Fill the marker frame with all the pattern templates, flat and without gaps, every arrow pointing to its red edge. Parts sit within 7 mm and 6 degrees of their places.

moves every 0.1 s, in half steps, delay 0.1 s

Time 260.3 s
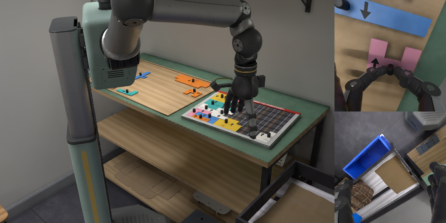C529 R549636475501600500480500598126t500425645i523574647m500574647r477574647e478544456 L409708789500600500417500556007t500513644i523407637m500489646r477408637e407600722

L499456499t500480490i500504503r500507504
L499462499i500505503r500507504
L499476499i500505503r500507504
L499490499i500502501r500507503
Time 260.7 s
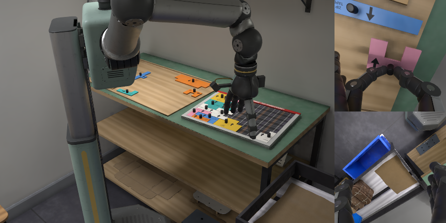C529 R549636475501600500480500598126t500425645i523574647m500574647r477574647e478544456 L408699789500600500417500556007t500513644i523413641m500489646r477416642e404597721

Li500502501
hold
B501499500
Li500502501r500501501 B505493500
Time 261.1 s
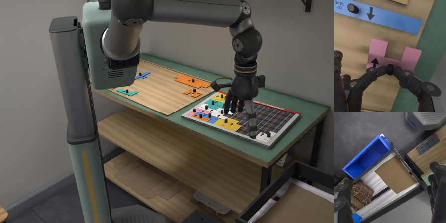C529 R549636475501600500480500598126t500425645i523574647m500574647r477574647e478544456 L408699789500600500417500556007t500513644i523416643m500489646r477422644e404596721

L500496497 B514481500
B523469500
B529461500
Li500502501 B530458500
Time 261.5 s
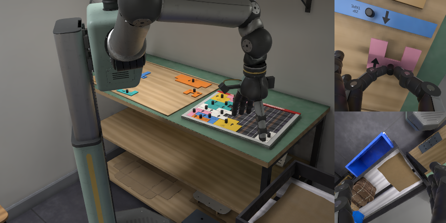C529 R556635467501600500480500598126t500425645i523574647m500574647r477574647e485545449 L416700782500600499417501556007t500513644i523417643m500489646r477422645e410596714

B528461499
B522471499
B513483500
hold
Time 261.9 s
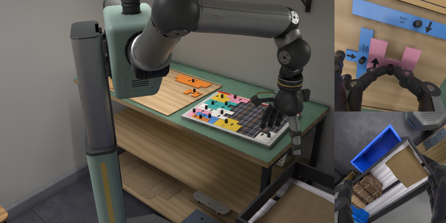C529 R572637452500600501481499598126t500425645i523574647m500574647r477574647e499544436 L433698768499600500417499556007t500513644i523419644m500489646r477423645e426596701

hold
hold
hold
hold
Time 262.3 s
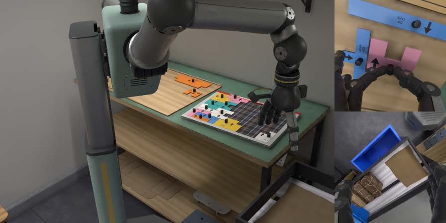C529 R570635455501600500480500598126t500425645i523574647m500574647r477574647e500544435 L430700769500600500417500556007t500513644i523419644m500489646r477423645e427596700

hold
hold
hold
hold
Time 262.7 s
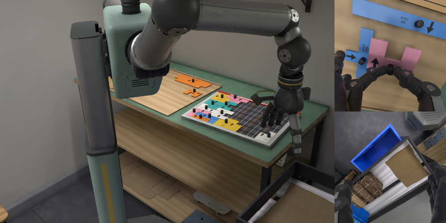C529 R572636453500600500480500598126t500425645i523574647m500574647r477574647e501544435 L432699768500600500417500556007t500513644i523419644m500489646r477423645e427596700

hold
L512492489500506500500
L526488475500512500500
L542490457500520500500
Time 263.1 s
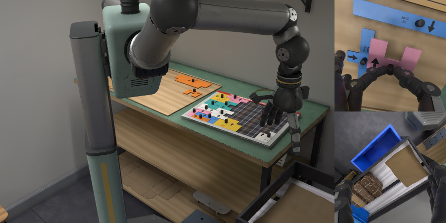C529 R571635454501600500480500598126t500425645i523574647m500574647r477574647e501544435 L434698767500600500419500559007t500513644i523419644m500489646r477423645e426596700

L559494441500530500500
L577496424499540499500
L587496414499544499500
L591498410499546499500e483494491
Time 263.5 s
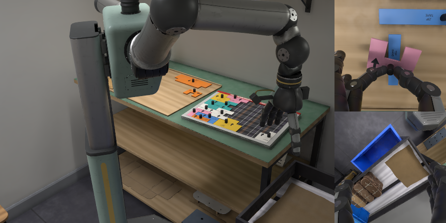C529 R571636454501600500480500598126t500425645i523574647m500574647r477574647e501544435 L448698754500600499436500577007t500513644i523419644m500489646r477423645e418593696

L591498407499548499500e489504494
L588498410499546499500
L587498406497546500500
L587496406499546499500
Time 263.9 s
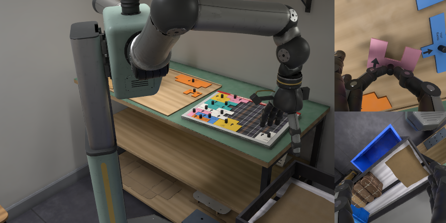C529 R572636454501600500480500598126t500425645i523574647m500574647r477574647e501545435 L468698734499600499467500594007t500513644i523419644m500489646r477423645e416592695

L586498404499548499500
L583498404497546500500
L584498403497548500500
L579498406500546500500
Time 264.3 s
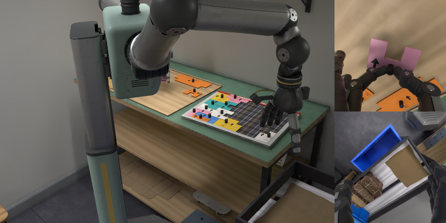C529 R572636454501600500480500598126t500425645i523574647m500574647r477574647e501545435 L487697714499600499503501600007t500513644i523419644m500489646r477423645e423592698

L579498403499546499500
L579498400497546500500
L576498403499546501500
L576498400500548500500
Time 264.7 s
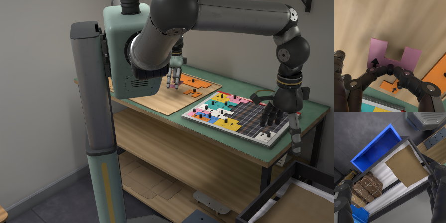C529 R572636454501600500480500598126t500425645i523574647m500574647r477574647e501545435 L505697693498600499538502593007t500513644i523419644m500489646r477423645e438596703

L575498398499546499500e610518511
L572498398500546500500
L573496400500546500500
L570500397499546501500
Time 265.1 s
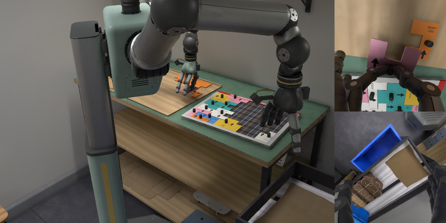C529 R572636454500600500480500598126t500425645i523574647m500574647r477574647e501544435 L522697671498600500568502573007t500513644i523419644m500489646r477423645e462600705

L570500394497548500500e635504468
L567500397500546500500e638480457
L566496398501546499500e640466441
L566496395500546500500e630476431
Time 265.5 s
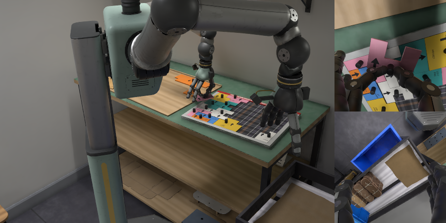C529 R572636453500600500480500598126t500425645i523574647m500574647r477574647e500545435 L538698648497600500589503545007t500513644i523419644m500489646r477423645e491600699

L566498395500546500500e616494422
L563500395500546500500e610484412
L563498395499548499500e601476406
L562498394499548499500e589488402
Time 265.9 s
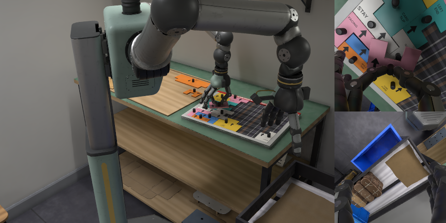C529 R572636453501600500480500598126t500425645i523574647m500574647r477574647e500544435 L554698624497600502599503510007t500513644i523419644m500489646r477423645e518596682

L561498393500546500500e577500396
L556500397500544500500e566500395
L552498406499540499500
L543496420499536499500
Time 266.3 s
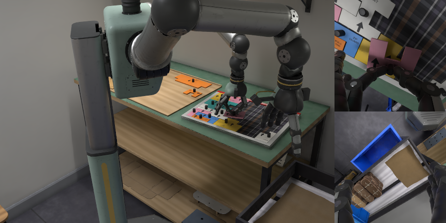C529 R572636453500600500480500598126t500425645i523574647m500574647r477574647e500545434 L567698601497600503597504476007t500513644i523419644m500489646r477423645e535594659

L534498431500530497500
L528500445500524497500
L522504457500518500500
L513512473500512500500
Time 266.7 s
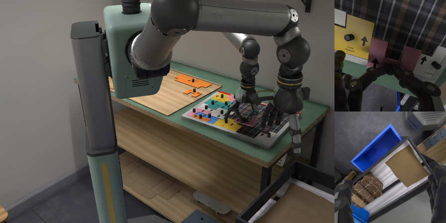C529 R572636453501600500480500598126t500425645i523574647m500574647r477574647e500544435 L575698587498600504590504456007t500513644i523419644m500489646r477423645e542594642

L507520485499508499500
L503526494
L497528500
L496526501
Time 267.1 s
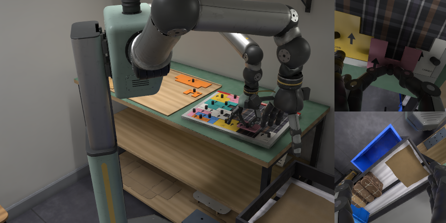C529 R572636453501600500480500598126t500425645i523574647m500574647r477574647e500544435 L577703583498600503587504451007t500513644i523419644m500489646r477423645e543597636

L497520500
L499510501
hold
hold
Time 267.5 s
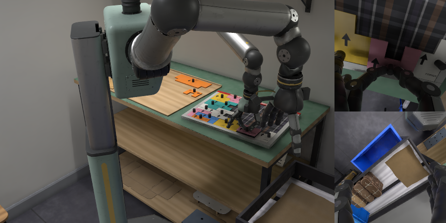C529 R572636453500600500480500598126t500425645i523574647m500574647r477574647e500544435 L577707583498600503587504451007t500513644i523419644m500489646r477423645e543600635

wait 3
L497498503
L497498506
hold
hold
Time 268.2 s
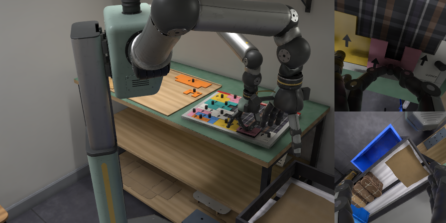C529 R572636453500600500480500598126t500425645i523574647m500574647r477574647e500544435 L577707584498600503587503452007t500513644i523419644m500489646r477423645e543600636

L497498500
hold
L496500498
L496502498499500501500
hold
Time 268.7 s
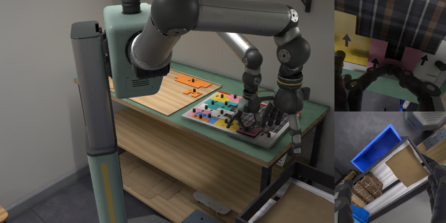C529 R572636453500600500480500598126t500425645i523574647m500574647r477574647e500544435 L576707583498600503587504451007t500513644i523419644m500489646r477423645e543600636

L497500500
L496502501
L496504501
L499506501
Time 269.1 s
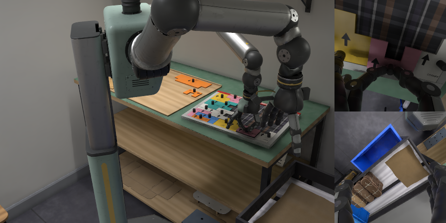C529 R572636453500600500480500598126t500425645i523574647m500574647r477574647e500544435 L576708583497600503587504451007t500513644i523419644m500489646r477423645e543600636

L499506501
L496504501
L494502500
L497502500
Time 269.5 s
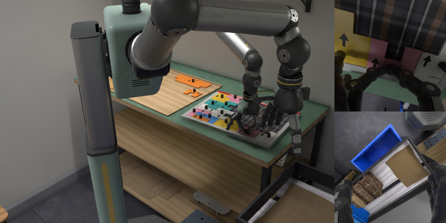C529 R572636453500600500480500598126t500425645i523574647m500574647r477574647e500544435 L576709583497600503587504451007t500513644i523419644m500489646r477423645e543601635

L497502500
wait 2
Lt500490496m500517492
Lt500499500m500501500
Lt500501500m500499500
L497500503
Lt500501500
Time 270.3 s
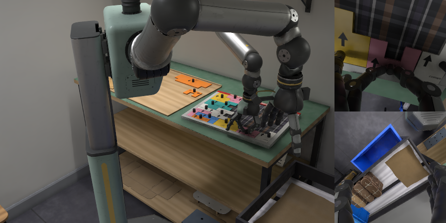C529 R572636453501600500480500598126t500425645i523574647m500574647r477574647e500544435 L576710583497600503587504451011t500515644i523419644m500486646r477423645e543602635

Lm500500499
Lt500505500i500499499m500495500r500498499
Lt500507500i500489493m500493500r500487493
Lt500508500i500486492r500481489
Lt500504501i500487491r500481488
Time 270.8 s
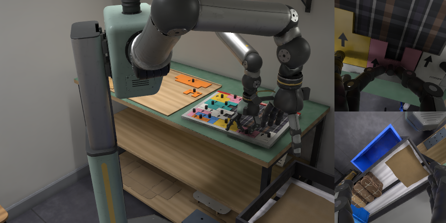C529 R572636453500600500480500598126t500425645i523574647m500574647r477574647e500544435 L576710583497600503587504451018t500519644i523417643m500483646r477420644e543602635

L499484501t500501501i500488491m500499501r500487491
L499458501i500491493r500492494
L494450508500494500500
L488464520500486500500i500497497r500498498
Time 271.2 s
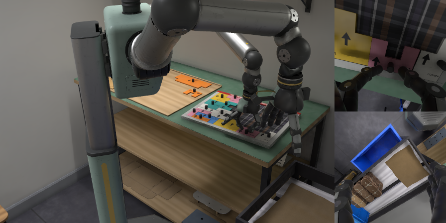C529 R572636453500600500480500598126t500425645i523574647m500574647r477574647e500544435 L576706583497600503587504451026t500523645i523401632m500479647r477400632e543599636

L481482541497470500500r500498498
L470492567497454500500
L458498590500438500500i500496496r500497497e468506588
L452498604500424500500i500496496e457506599
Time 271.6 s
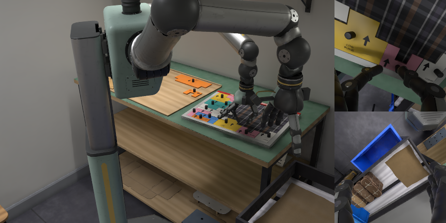C529 R572636453500600500480500598126t500425645i523574647m500574647r477574647e500544435 L572701591497600501596503472025t500522645i523401632m500480647r477400631e540598648

L451498611500418500500i500496496e442506605
L448498616500416500500i500496496r500496497
L448498613500418500500i500496496
L445502616500416500500i500496496r500498498
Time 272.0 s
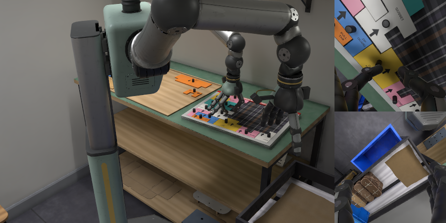C529 R572635453501600500480500598126t500425645i523574647m500574647r477574647e500544434 L562700615498600500595502531025t500522645i523401633m500480647r477399631e527599671

L451498613500418500500
L449498615500418500500
L449500615500416500500
L449500615500416500500i500496496e401492556
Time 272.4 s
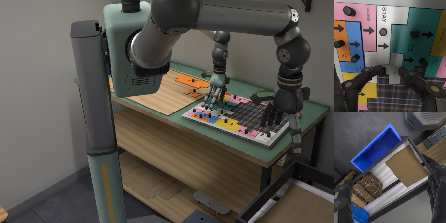C529 R572636453500600500480500598126t500425645i523574647m500574647r477574647e501544434 L551701641499600499558502582025t500522645i523402633m500480647r477397629e506600691

L451498613501418501500
L451498613501418501500
L449498615501416499500
L449500615501416499500i500496496
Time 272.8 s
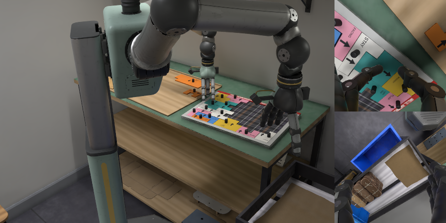C529 R572636453501600500480500598126t500425645i523574647m500574647r477574647e500544435 L540701666499600499498501600025t500522645i523402633m500480647r477397629e483599702

L452500609501422501500
L460500594501432501500
L470506570501448501500
L478516549501464501500i500494494
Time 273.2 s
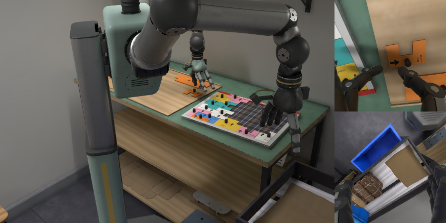C529 R571636454501600500480500598126t500425645i523574647m500574647r477574647e500544435 L529701689500600499442501582025t500522645i523402633m500480647r477397629e465599705

L487516527500480500500
L494508511i500496496
Li500496496
hold
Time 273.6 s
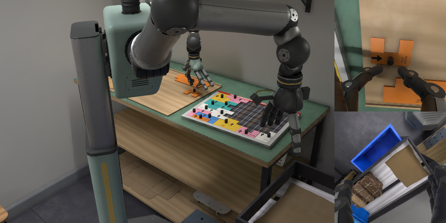C529 R572636454501600500480500598126t500425645i523574647m500574647r477574647e501544435 L526704696500600499428500570025t500522645i523401632m500480647r477397629e461600705

Li500496496
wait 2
L499500496
Li500496496
hold
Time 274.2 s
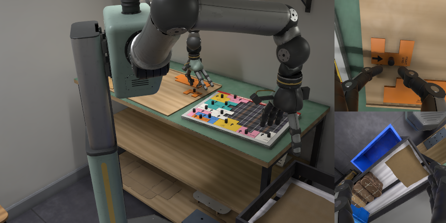C529 R572636454501600500480500598126t500425645i523574647m500574647r477574647e501544435 L527704696500600499429500570025t500522645i523402633m500480647r477397629e461600705

hold
L497506500
L494514500i500494494
L494522500
L497526500
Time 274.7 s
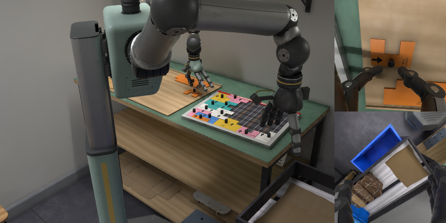C529 R572636453501600500480500598126t500425645i523574647m500574647r477574647e501544435 L526706696500600499429500570025t500522645i523402633m500480647r477397629e462600705

L497520500i500496496
L497512500
L499504499
hold
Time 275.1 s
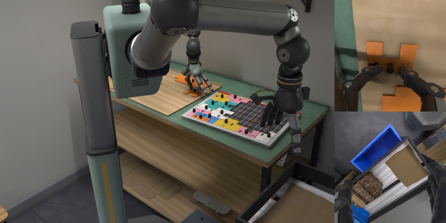C529 R572636454501600500480500598126t500425645i523574647m500574647r477574647e501544435 L526710696500600499429500570025t500522645i523401633m500480647r477397629e463601705

Lt500498500m500502500
Lt500494500i500496496m500506500
hold
Lt500495500m500506500
Lt500494500m500506500
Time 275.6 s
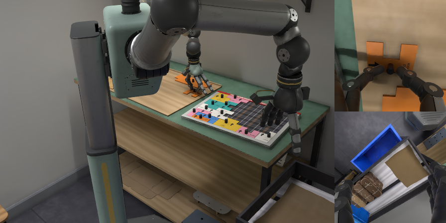C529 R572636453501600500480500598126t500425645i523574647m500574647r477574647e501544435 L526710696500600499429500570017t500518645i523402633m500484647r477397629e463601705

Lt500495500m500506500
Lt500499499m500502499
Lt500492496i500497497m500514493r500502502
Lt500483492i500500499m500526486r500506505
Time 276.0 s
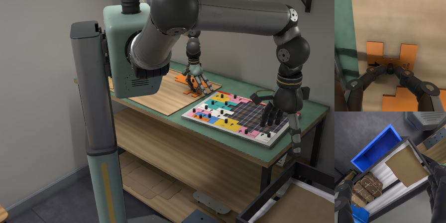C529 R572636453501600500480500598126t500425645i523574647m500574647r477574647e501544435 L526710696500600499429500570011t500515646i523402633m500487648r477397629e463601705

Lt500477488i500503502m500533480
Li500504503r500506505
L499492499i500504503r500506505
L499482499i500502501r500506505
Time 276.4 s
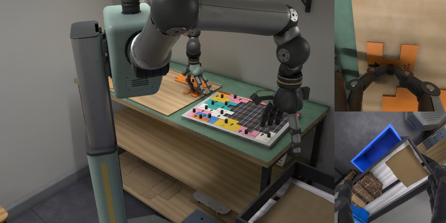C529 R572636454501600500480500598126t500425645i523574647m500574647r477574647e501544435 L526710696500600499429500570008t500514644i523408638m500489646r477403634e463601705

L497468500t500479490i500501500r500507505
L497458500
L497456500
L500460500i500497498r500503502
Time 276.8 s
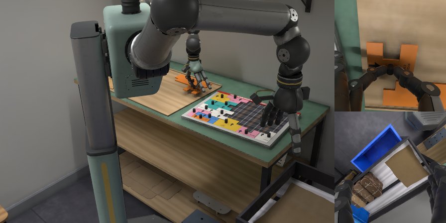C529 R572636454501600500480500598126t500425645i523574647m500574647r477574647e501544435 L526705696500600499429500570007t500513644i523415642m500489646r477410640e461600705

L500476500
hold
hold
hold
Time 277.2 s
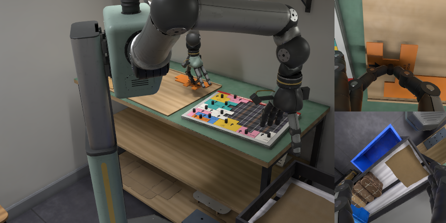C529 R572636453501600500480500598126t500425645i523574647m500574647r477574647e501544435 L526699696500600499429500570007t500513644i523415643m500489646r477413641e459599705

L505492487500508500500
L515486472500516500500
L531488448500530500500e542494498
L544496427500542500500e562492496
